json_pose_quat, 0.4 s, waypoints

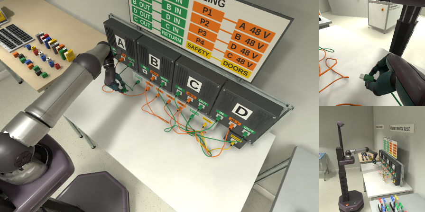R 579 105 937, 20 -53 -82, -93 -37 1, 5, tips 16 34 124, 15 61 125, 7 45 63, -10 43 56, -22 41 51. Base. Camera 150 -438 1760, 47 32 -83, 60 -80 3
{"arm": {"position": [0.579, 0.105, 0.937], "rotation": [0.171, 0.793, -0.532, 0.243], "gripper": 0.005, "thumb": [0.016, 0.034, 0.124], "index": [0.015, 0.061, 0.125], "middle": [0.007, 0.045, 0.063], "ring": [-0.010, 0.043, 0.056], "little": [-0.022, 0.041, 0.051]}, "base": [0.000, 0.000, 0.000]}

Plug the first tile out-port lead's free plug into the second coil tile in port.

{"arm": {"position": [0.612, 0.094, 0.958], "rotation": [0.105, 0.903, -0.311, 0.278], "gripper": 0.000, "thumb": [0.017, 0.041, 0.122], "index": [0.016, 0.053, 0.123], "little": [-0.021, 0.041, 0.052]}}
